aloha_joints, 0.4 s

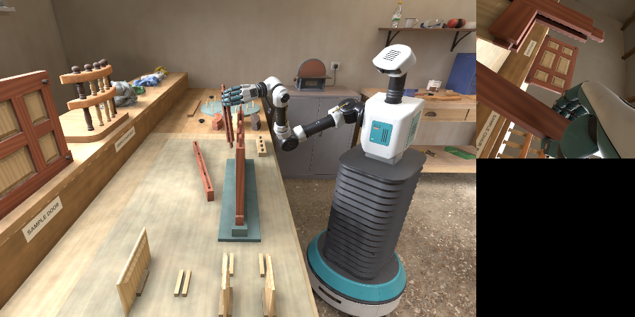R joints 59 37 111 14 -79 -56, 598 -487 301, 55 -79 -27, 84 54 12, 33, tips 15 23 124, 21 70 125, 4 71 125, -12 70 122, -28 71 109. Torso joints 211. Base. Camera 1352 377 598, -62 -65 -44, -73 69 1
[1.026, 0.644, 1.930, 0.239, -1.387, -0.972, 0.34, 0.015, 0.023, 0.124, 0.021, 0.070, 0.125, 0.004, 0.071, 0.125, -0.012, 0.070, 0.122, -0.028, 0.071, 0.109, 0.211, 0.000, 0.000, 0.000]

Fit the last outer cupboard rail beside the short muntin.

[0.919, 0.769, 2.141, 0.432, -1.389, -1.077, 0.19, 0.014, 0.048, 0.117, 0.020, 0.058, 0.122, 0.004, 0.067, 0.124, -0.012, 0.067, 0.121, -0.028, 0.069, 0.109, 0.211, 0.000, 0.000, 0.000]
